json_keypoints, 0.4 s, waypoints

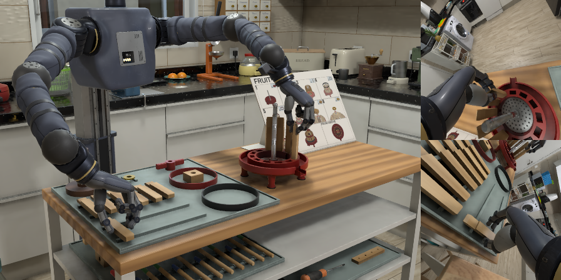R 591 -521 30, 26 -8 -96, 30 95 0, 31, tips 15 24 124, 24 70 126, 7 69 125, -10 41 66, -21 39 59. L 734 42 160, -8 -4 -100, -98 -15 8, 3, tips 15 -38 125, 21 -57 123, 4 -56 121, -10 -40 66, -21 -39 59. Base. Camera 1328 -1183 499, -57 78 -27, 81 59 0
{"right": {"points": [559.4, -511.2, 145.7, 583.3, -544.9, 30.2, 598.6, -496.7, 30.4], "thumb": [15.2, 23.9, 124.0], "index": [24.0, 69.6, 125.5], "middle": [6.6, 69.4, 125.2], "ring": [-10.1, 40.6, 66.1], "little": [-21.5, 39.4, 59.1]}, "left": {"points": [743.5, 47.3, 279.7, 722.7, 40.4, 161.2, 745.3, 43.9, 159.2], "thumb": [14.8, -38.4, 124.7], "index": [21.0, -56.8, 122.9], "middle": [3.8, -56.0, 120.9], "ring": [-10.1, -40.3, 65.7], "little": [-20.9, -38.9, 59.3]}, "base": [0.0, 0.0, 0.000]}

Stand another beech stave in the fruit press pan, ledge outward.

{"right": {"points": [559.4, -511.0, 144.7, 583.5, -544.3, 29.3, 598.6, -497.0, 29.5], "thumb": [15.3, 25.4, 124.0], "index": [24.0, 67.1, 125.5], "middle": [6.6, 67.4, 125.2], "ring": [-10.1, 40.8, 65.8], "little": [-21.2, 39.4, 59.1]}, "left": {"points": [743.1, 47.8, 275.6, 723.8, 41.2, 156.9, 743.4, 44.3, 155.2], "thumb": [14.0, -47.0, 121.8], "index": [20.6, -51.3, 120.8], "middle": [4.3, -52.1, 119.1], "ring": [-10.2, -40.4, 65.5], "little": [-20.5, -38.8, 59.4]}}
